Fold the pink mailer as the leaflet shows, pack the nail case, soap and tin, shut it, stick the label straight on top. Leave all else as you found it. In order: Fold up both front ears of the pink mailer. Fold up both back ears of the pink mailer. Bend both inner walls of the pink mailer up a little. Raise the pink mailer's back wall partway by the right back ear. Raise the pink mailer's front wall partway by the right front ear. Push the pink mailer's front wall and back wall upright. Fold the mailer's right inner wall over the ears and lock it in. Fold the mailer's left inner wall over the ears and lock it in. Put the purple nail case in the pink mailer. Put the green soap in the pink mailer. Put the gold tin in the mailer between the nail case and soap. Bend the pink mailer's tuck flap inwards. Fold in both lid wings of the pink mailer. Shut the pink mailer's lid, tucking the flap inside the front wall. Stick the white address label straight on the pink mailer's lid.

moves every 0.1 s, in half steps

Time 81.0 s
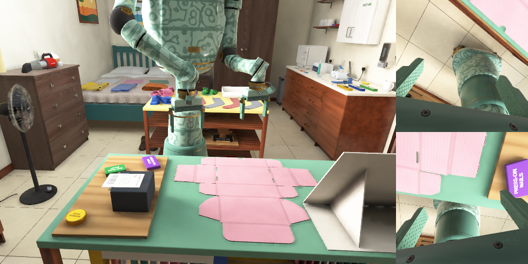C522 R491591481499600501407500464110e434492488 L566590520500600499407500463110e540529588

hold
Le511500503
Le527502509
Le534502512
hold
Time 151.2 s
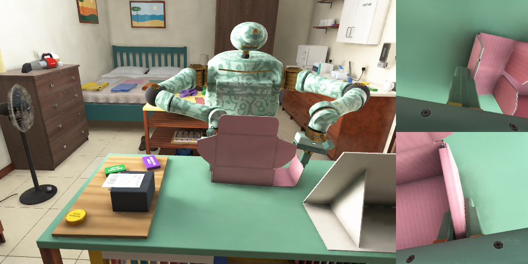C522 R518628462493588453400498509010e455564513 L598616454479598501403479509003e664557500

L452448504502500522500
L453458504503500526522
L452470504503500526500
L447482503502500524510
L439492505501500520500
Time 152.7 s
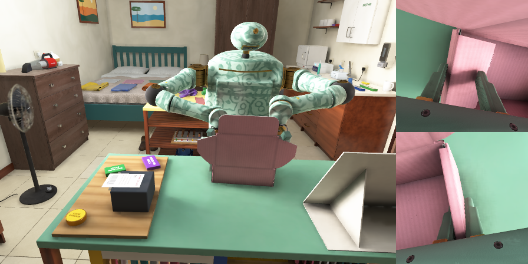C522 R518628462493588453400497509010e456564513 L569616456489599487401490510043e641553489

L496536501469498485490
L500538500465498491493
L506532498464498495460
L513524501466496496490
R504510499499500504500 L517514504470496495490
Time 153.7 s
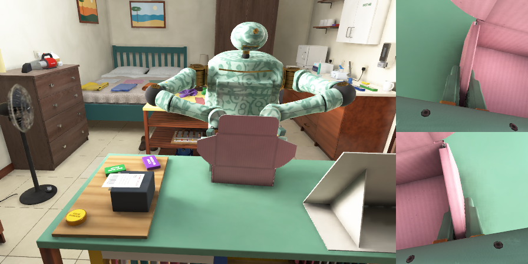C522 R518628462494588453400498508010e455565514 L573622456497588452400501508008e643555490

hold
hold
L502518499498496492507
L502532499
L504540499
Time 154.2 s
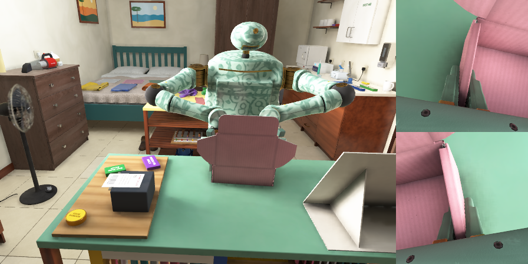C522 R518628462494588453400498508010e455565514 L573624456497587451400502508010e643556490

L504542499500496494507
L504538499
L504534499
hold
L503530497
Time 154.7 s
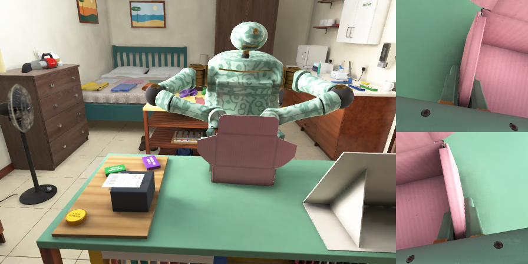C522 R518628462494588453400498508010e455565514 L573627456499588452400502507010e642558490

hold
hold
R501502498499502504500 L501512496497500497500
R503494495501502502500 L502498491498500499500
R504488484 L503490479
R508484475501500502500 L506484467498502499500
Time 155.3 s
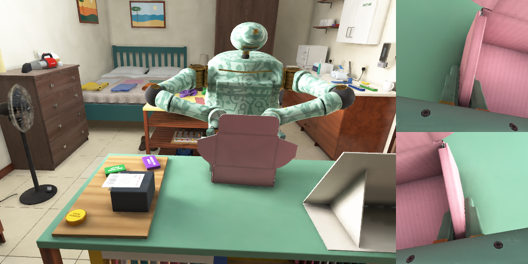C522 R518627460494588453400498509010e456564513 L573626454497588452400501508010e643558490

R511486464502500501500 L510486460
R514490457502502501500 L513492455e498490499
R509494471501502502507 L508496469
hold
L500498500499498496500
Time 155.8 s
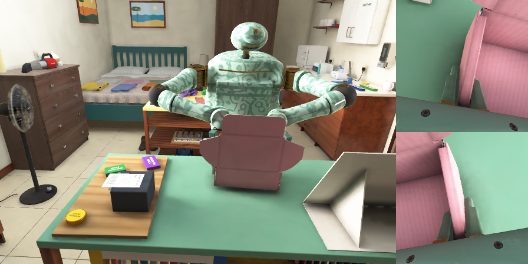C522 R520625452494588453400498510009e460564511 L575624446496587452400501509009e644556490

R502498501
L502500499
hold
hold
hold
hold
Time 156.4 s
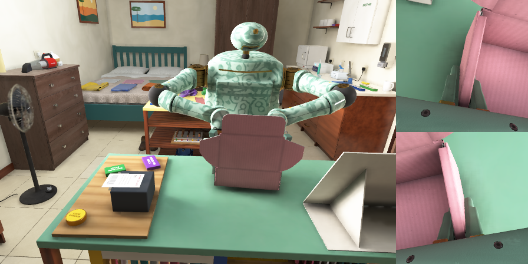C522 R520625452494588453401499510009e460564510 L575624446496587452400501510009e644556490

B500498502
B500492506
B500483512
B500473519
B500464525
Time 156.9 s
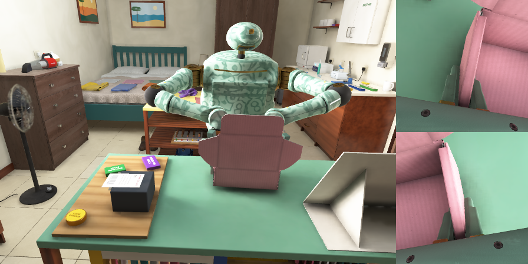C522 R518625451496588453400498506009e456564508 L573624447498587451400501505009e641556494

B500457530
B501451535
B501445540
B501440543
B501438544
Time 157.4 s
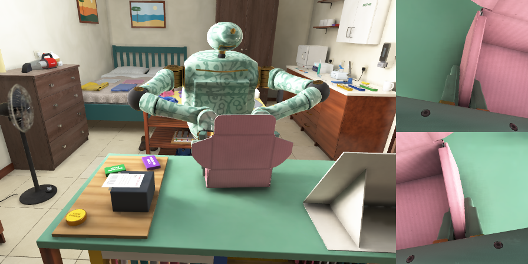C522 R510625448503588452400499491009e441564496 L565624452505587452400501491009e627556507

B502436545
B502436546
B502437545
B501439543
B501443541
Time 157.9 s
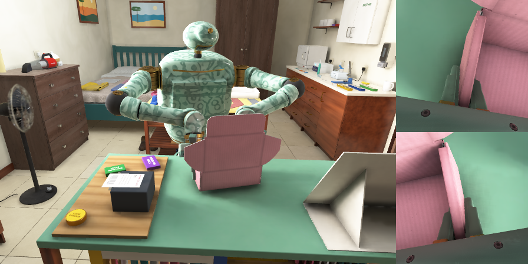C522 R501625443511588454403499475009e426564478 L555624456513587453403501474009e606556520

R501498502 B501448537
B501454533
B500461528
B500470522
B500479515
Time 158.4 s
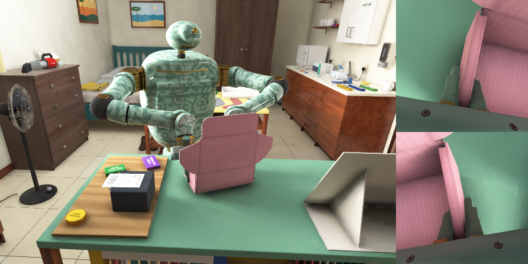C522 R497625439516588455407499465009e417564464 L549624457518587455407501464009e592556527

B500488508
hold
hold
hold
hold
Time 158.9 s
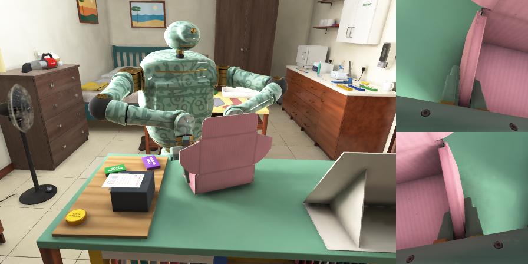C522 R496625438516588455407499464009e416564463 L548624457519587455407501463009e590556528

hold
R501504502500500500500 L499504502500500500500
R501508504 L500508506502498499500
R499510504499500502500 L500510506501498498500
R499508502 L500510506
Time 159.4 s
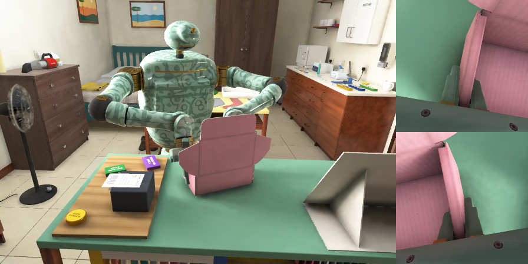C522 R496627439517588455407499464009e416565463 L548626458518588455407501463009e590557528

L499506504501498498500
hold
L501502502
hold
R500500500499500502510 L501500502501498496510
R499498498497502503507 L501498502501498496507
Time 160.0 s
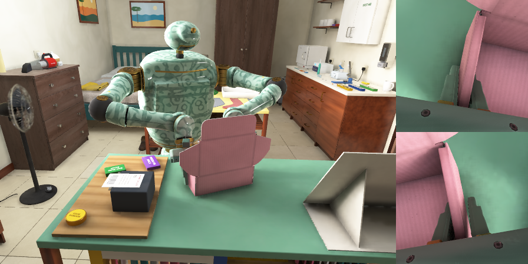C522 R496627439516588455407498463017e416565463 L548626458519588456407502463018e589557528

R499496496497504503513 L502496501501498496521
R501494496497506503500 L502494501500498494500
R499484498499504502503 L501484502
R497446511504500501500 L496450509503500503500
R491404523512498499500 L492414518506502509500
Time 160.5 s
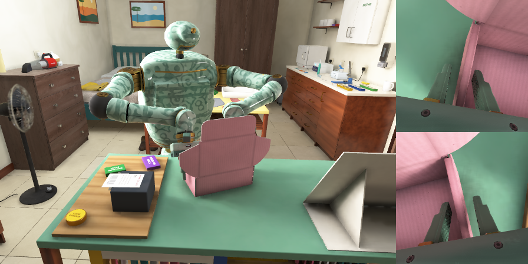C522 R496619439514589456406497465034e417562462 L548619460520589458407503462032e589554528

R486388533518496499500 L491398527511504510500
R478396537522498505511 L496400532517506510500
R457426548523498509500 L507422544521510509500
R434454563525496510512 L526446559524516506500
R414478576525496510500 L543472578525526502500
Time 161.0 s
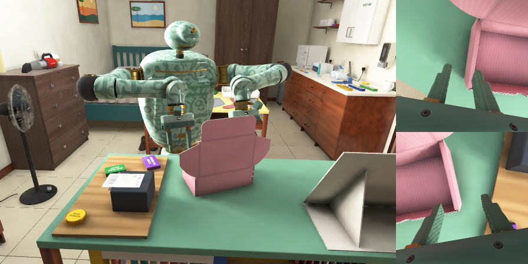C522 R485599452510596475407500462057e408546463 L551599472510595472404502473032e595540536

R403490581523496510511 L555490591525532500500
R402496583523496510500 L560500596525534500500
R402498583523496510511 L558502590523532500500
R407506578523496510500 L535500557514520498500
R415520570521498509500 L512500524
